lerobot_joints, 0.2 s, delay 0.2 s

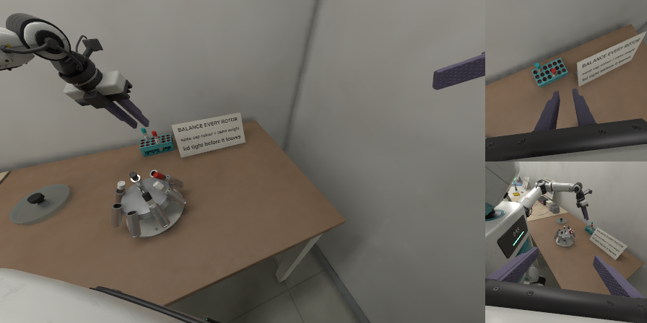R joints 80 61 -32 99 -41 92 -27, 369 -179 415, -4 87 -48, 100 0 -8, 128. L joints -31 108 38 95 -82 70 -144, 521 470 200, 42 0 -91, 29 -95 13, 30. Torso joints 360. Base. Camera 150 21 473, 70 18 -69, 25 -97 0
{"right_j1.pos": 80.0, "right_j2.pos": 60.8, "right_j3.pos": -32.2, "right_j4.pos": 99.1, "right_j5.pos": -40.8, "right_j6.pos": 92.2, "right_j7.pos": -27.1, "right_grip.pos": 100, "left_j1.pos": -31.5, "left_j2.pos": 107.9, "left_j3.pos": 38.5, "left_j4.pos": 95.1, "left_j5.pos": -81.7, "left_j6.pos": 70.2, "left_j7.pos": -144.2, "left_grip.pos": 23, "t1.pos": 359.7, "forward.pos": 0.0, "left.pos": 0.0, "turn_left.pos": 0.0}

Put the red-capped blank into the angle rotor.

{"right_j1.pos": 80.0, "right_j2.pos": 60.8, "right_j3.pos": -32.2, "right_j4.pos": 99.1, "right_j5.pos": -40.8, "right_j6.pos": 92.2, "right_j7.pos": -27.1, "right_grip.pos": 100, "left_j1.pos": -45.7, "left_j2.pos": 121.5, "left_j3.pos": 35.9, "left_j4.pos": 81.3, "left_j5.pos": -83.1, "left_j6.pos": 58.2, "left_j7.pos": -138.2, "left_grip.pos": 23, "t1.pos": 359.6, "forward.pos": 0.1, "left.pos": 0.0, "turn_left.pos": 0.0}
